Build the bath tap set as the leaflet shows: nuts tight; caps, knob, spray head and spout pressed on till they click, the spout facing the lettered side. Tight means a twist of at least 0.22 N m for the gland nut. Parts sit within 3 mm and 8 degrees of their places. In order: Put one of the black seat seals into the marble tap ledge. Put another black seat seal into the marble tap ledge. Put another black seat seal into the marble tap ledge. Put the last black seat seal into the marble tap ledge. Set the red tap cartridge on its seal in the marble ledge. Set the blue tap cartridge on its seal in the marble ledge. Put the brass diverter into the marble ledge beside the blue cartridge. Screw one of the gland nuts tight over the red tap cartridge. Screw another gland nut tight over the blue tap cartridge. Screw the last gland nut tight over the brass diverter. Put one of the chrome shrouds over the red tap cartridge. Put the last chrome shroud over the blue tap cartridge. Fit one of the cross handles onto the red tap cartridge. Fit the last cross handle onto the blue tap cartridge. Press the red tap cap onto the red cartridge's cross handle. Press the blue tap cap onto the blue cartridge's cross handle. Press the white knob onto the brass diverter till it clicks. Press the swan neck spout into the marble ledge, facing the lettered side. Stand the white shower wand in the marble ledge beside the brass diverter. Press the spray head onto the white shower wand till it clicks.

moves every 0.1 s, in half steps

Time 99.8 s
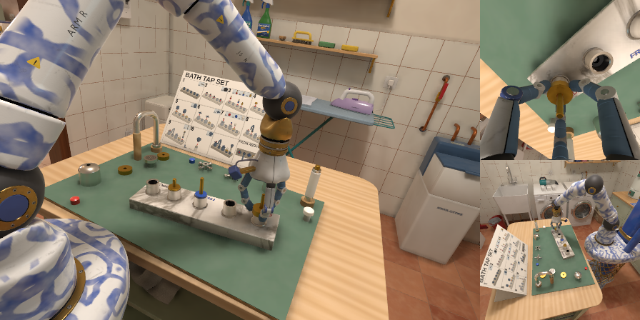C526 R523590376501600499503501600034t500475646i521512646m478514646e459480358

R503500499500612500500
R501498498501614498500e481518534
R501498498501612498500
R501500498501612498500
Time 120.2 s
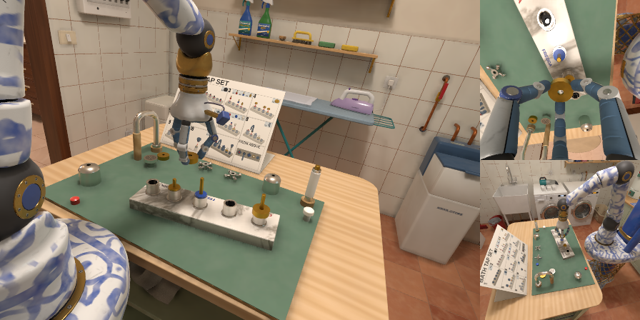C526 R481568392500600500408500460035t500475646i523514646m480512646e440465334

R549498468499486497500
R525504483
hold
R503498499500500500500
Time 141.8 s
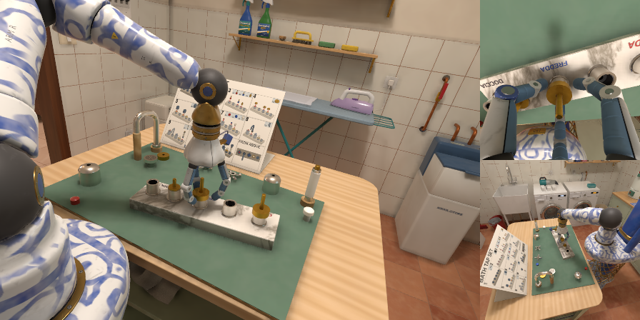C526 R488591387501600499556499417047t500469646i527516647m473516647e412498377

R500498500500386500500e522456471
R500498500500388500500
R500500500500388500500
R500500500500386500500e530460468
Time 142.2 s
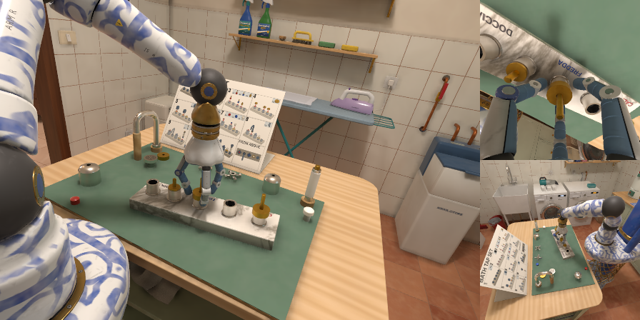C526 R488591387501600499599499484047t500468647i527516647m473516646e418488371

R500498500499386502500
R498498499498388499500
R500498500500388500500e531468468
R500500500500388500500
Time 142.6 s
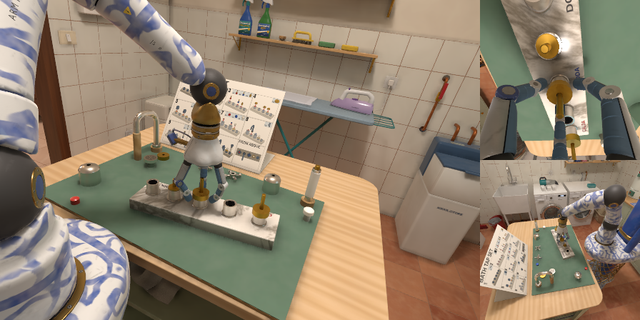C526 R488590387501600499579499562047t500468647i527516647m473516646e424481364

R500500500499388502500
R500498500500388500500
R500498500500388500500e528480471
R498500499500388500500
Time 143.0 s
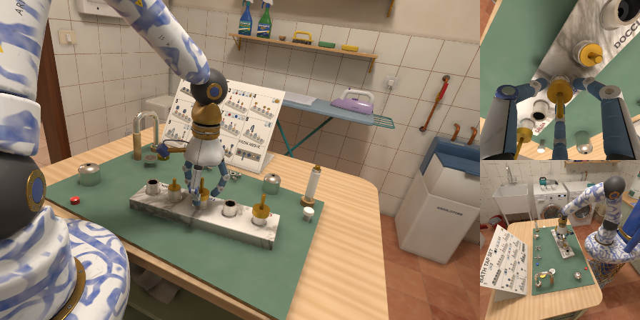C526 R488590387501600500510500600047t500468647i527516647m473516646e432475357

R498500499498386499500
R500498500498386499500
R500498500500388500500e523490480
R500500500500388500500
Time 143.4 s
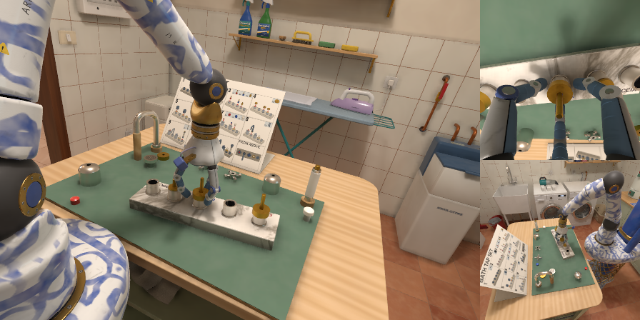C526 R488590387501600499441501581047t500468647i527516647m473516646e438472352

R500500500500388500500
R500500500499388502500
R500498500500388500500
R500498500500388500500e515494486
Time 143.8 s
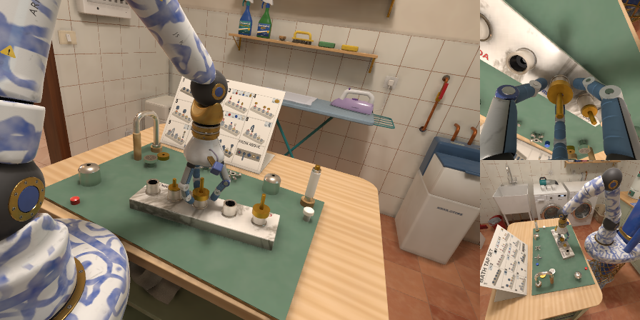C526 R488590387501600500400501503047t500468647i527516647m473516646e443471348

R498500499500394500500t500504500i497498500m502499500
R500500500500432500500t500506500i495497500m504498500
R501500498500474500500t500506500
Rt500506500i495497500m504498500
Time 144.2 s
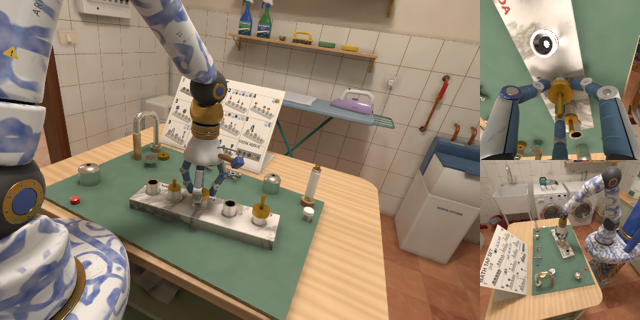C526 R488590387501600500411501454039t500473647i524514647m476514647e445470347

Rt500501499i495497499m504497500
Rt500508497i492495497m508495497
Rt500520491i477487487m522487488
Rt500531484i466480476m534481477
R500498500500508500500t500533481i463479472m536479473
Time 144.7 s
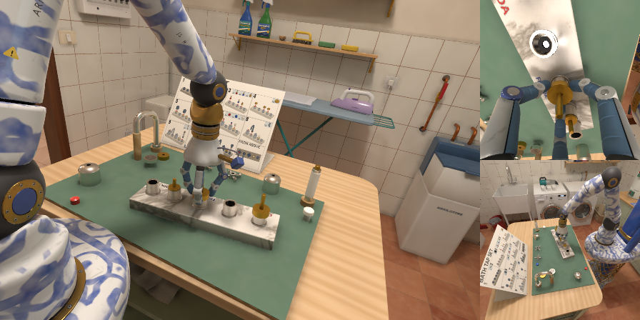C526 R488591387501600500411500455034t500475646i521512646m479513646e445470347

R500498500500546500500i464479474
R500498500500586500500t500531482
R498498499500608500500m534477474e478506516
R498498499500614500500
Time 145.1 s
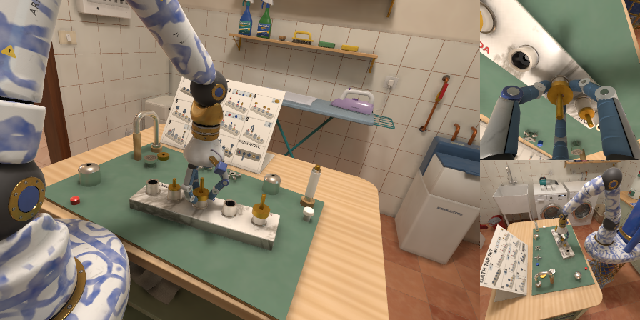C526 R488591387501600500400501504034t500476646i521512646m479514646e443471349

R499498502500614500500
R500498500500614500500
R500498500500614500500e474510521
R499498502500614500500
